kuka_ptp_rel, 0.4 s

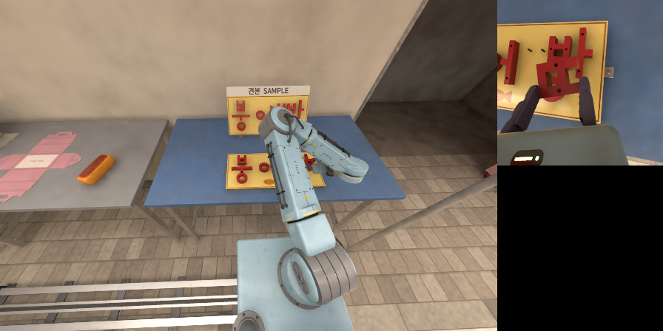R joints -15 70 -72 133 -18 -117 -95, 495 -186 900, 71 16 -68, 22 -98 1, 59. Torso joints 534. Camera 15 180 1515, 62 -3 -78, -6 -100 0

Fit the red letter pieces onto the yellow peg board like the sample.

PTP_REL {A1 0.86, A2 -0.11, A3 1.22, A4 -7.54, A5 -4.53, A6 -6.08, A7 -3.45}
GRIP(49.7)
